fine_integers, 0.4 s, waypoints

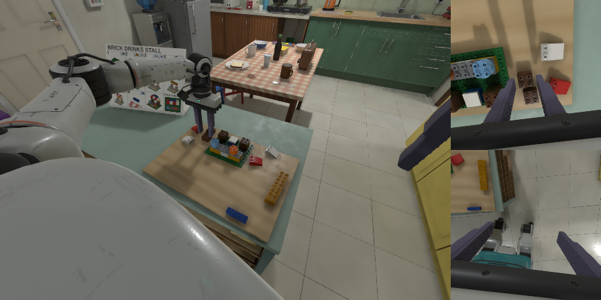R 363 -84 370, 0 0 -100, 0 -100 0, 128. L 499 483 52, 0 0 -100, -21 98 0, 42. Base. Head 41 45. Camera 131 53 511, 53 46 -71, 66 -75 0
36272,-8381,37007,-31407,-2,-6,12800,49929,48308,5242,3309,-31196,-19,4159,0,0,0,7198,7922

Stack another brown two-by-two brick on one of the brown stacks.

36281,-8361,36997,-31408,-2,-4,12800,50062,48191,3047,3302,-31203,-18,4159,-7,-1,0,7194,7922
